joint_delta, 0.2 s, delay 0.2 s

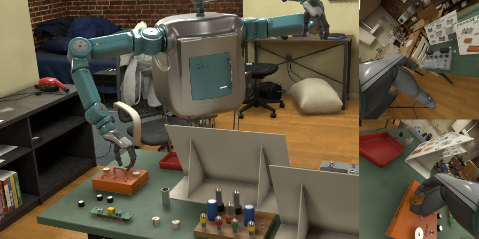R joints 67 96 -112 101 147 -17 -86, 297 -475 73, 0 0 -100, 83 56 0, 31, tips 15 24 124, 24 70 126, 7 70 126. L joints 94 66 -46 119 82 -105 47, 415 315 493, 0 0 -100, -100 0 0, 96, tips 15 12 123, 21 -106 124, 4 -106 125. Torso joints 389. Base. Camera 1996 -953 807, -88 37 -31, 41 91 -6

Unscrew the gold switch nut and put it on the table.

R479506514520476543560501t500500500i500500500m500500500 B500500500
